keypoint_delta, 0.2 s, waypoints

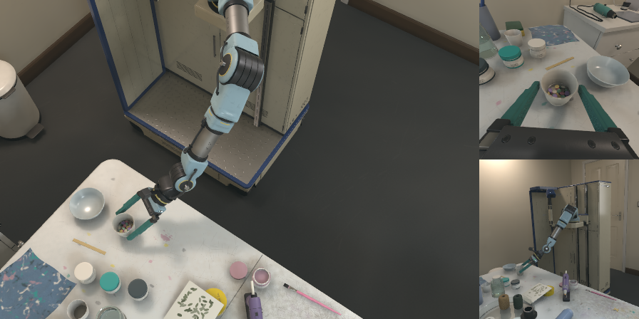R -314 1358 521, -74 53 -41, -48 1 88, 80. Camera 1400, 2 87 48, 100 -3 0

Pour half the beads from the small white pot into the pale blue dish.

R492506495500500500500500500
